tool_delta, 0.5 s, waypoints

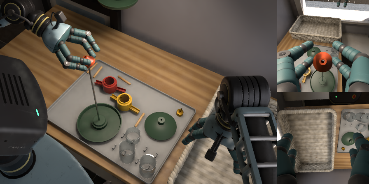R 188 621 287, 0 100 0, -84 0 54, 112, tips 19 -66 131, 19 66 131, -19 66 131, -19 -66 131. L -130 588 544, 82 47 -34, -38 0 -92, 35, tips 19 26 131, 19 -25 131, -19 -26 131, -19 26 131. Base. Camera 970, 1 81 59, 100 -1 0

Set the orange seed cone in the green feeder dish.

R500500500 L493500505500500500501t500500500i500500500m500511497r500489498 B500500500
